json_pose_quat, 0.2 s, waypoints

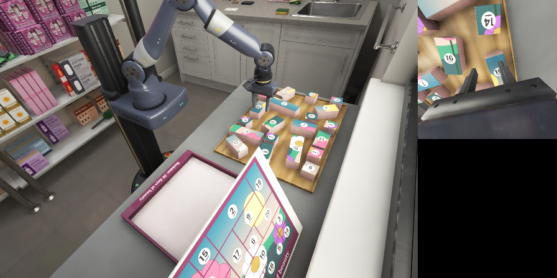R 542 197 72, 0 0 -100, -100 4 0, 49. Base. Camera 843 -542 653, -46 55 -69, 82 56 -10
{"arm": {"position": [0.542, 0.197, 0.072], "rotation": [0.002, -0.694, 0.720, 0.001], "gripper": 0.049}, "base": [0.000, 0.000, 0.000]}

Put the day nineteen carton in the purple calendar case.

{"arm": {"position": [0.538, 0.201, 0.077], "rotation": [0.002, -0.695, 0.719, 0.001]}}
